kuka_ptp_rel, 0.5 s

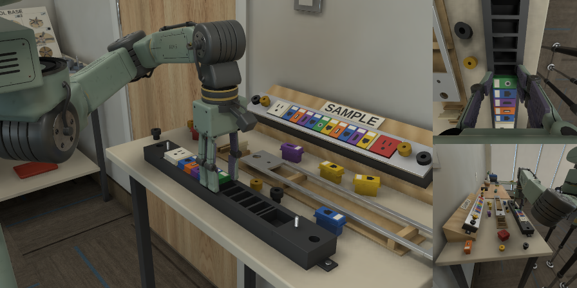R joints -40 95 68 136 -109 -101 171, 502 -146 50, 0 0 -100, -100 0 0, 43. Torso joints 611. Base. Camera 51 -738 438, 55 73 -40, 80 -60 -2

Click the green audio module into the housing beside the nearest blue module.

PTP_REL {A1 -0.05, A2 -0.29, A3 0.45, A4 0.21, A5 0.55, A6 0.15, A7 -0.03}
GRIP(53.6)
